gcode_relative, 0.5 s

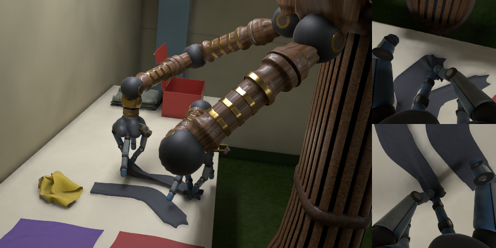R 625 -80 69, 0 0 -100, 100 7 0, 0, tips 0 -11 182, 116 0 177, -1 6 182, -116 0 177. L 367 15 42, 0 0 -100, -83 56 0, 0, tips 0 12 183, 116 0 177, -1 -5 181, -124 0 174. Base. Camera 330 1268 739, 6 -94 -35, -99 -10 9

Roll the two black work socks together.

T2 G91 G1 X3.5 Y7.9 Z26.1 A0.0 B0.0 C0.0 S0.1
